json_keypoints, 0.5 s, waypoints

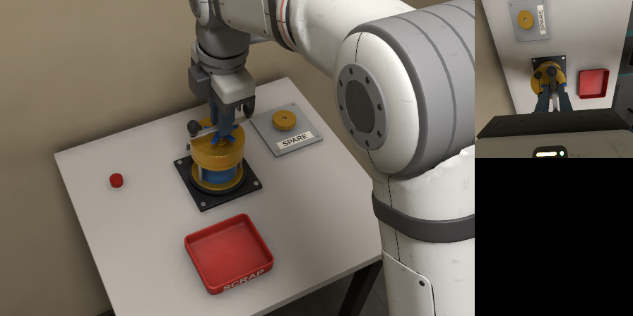R 615 -30 148, 0 0 -100, -100 -2 0, 17. Camera 92 220 763, 56 -30 -77, -44 -90 3
{"arm": {"points": [614.7, -29.6, 268.4, 633.0, -29.3, 148.4, 596.3, -30.0, 148.4]}}

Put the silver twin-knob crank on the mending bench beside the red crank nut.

{"arm": {"points": [615.2, 3.1, 305.7, 625.3, 3.1, 185.8, 605.4, 2.7, 185.7]}}
